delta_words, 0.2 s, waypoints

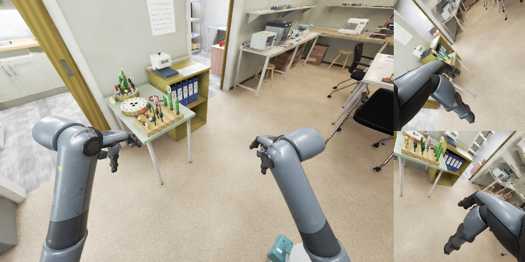R 240 463 348, 0 100 1, -1 -1 100, 96, tips 17 -13 122, 29 102 125, 6 107 125, -18 107 121. L -253 424 327, -1 100 -1, -33 -1 -94, 96, tips 17 13 122, 29 -106 123, 6 -107 125, -18 -107 121. Base. Head 0 43. Camera 767, 0 68 73, 100 0 0

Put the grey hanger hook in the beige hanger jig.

R tipaway 0t500500500i500503499m500500500r500500500 L right 2 tipaway 0 B561498462 E501500
